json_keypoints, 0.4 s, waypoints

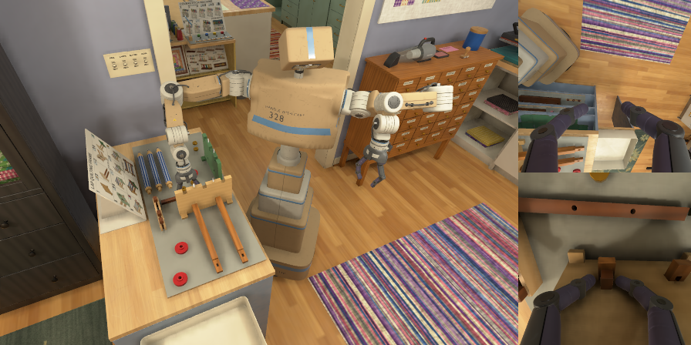R 439 -354 84, 15 16 -98, -66 75 3, 27, tips 0 -21 145, 0 23 146. L 321 351 299, 17 0 -99, 61 79 10, 44, tips 0 30 146, 0 -30 146. Base. Camera 1245 164 1116, -70 -18 -69, -28 96 3
{"right": {"points": [421.6, -373.1, 201.6, 454.5, -371.2, 83.9, 423.9, -336.2, 85.1], "thumb": [0.0, -20.5, 145.4], "index": [0.0, 22.6, 146.1]}, "left": {"points": [300.6, 351.2, 417.4, 340.6, 376.1, 302.4, 301.6, 325.9, 295.8], "thumb": [0.0, 30.4, 145.7], "index": [0.0, -30.0, 146.4]}, "base": [0.0, 0.0, 0.000]}

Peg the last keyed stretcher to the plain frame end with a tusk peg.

{"right": {"points": [419.8, -375.1, 215.9, 455.5, -376.3, 98.1, 419.5, -335.1, 99.5], "thumb": [0.0, -26.2, 146.2], "index": [0.0, 25.1, 146.5]}, "left": {"points": [300.0, 350.9, 417.5, 340.5, 375.7, 302.7, 301.6, 325.4, 295.9], "thumb": [0.0, 30.7, 145.7], "index": [0.0, -30.1, 146.4]}, "base": [0.0, -0.2, 0.001]}
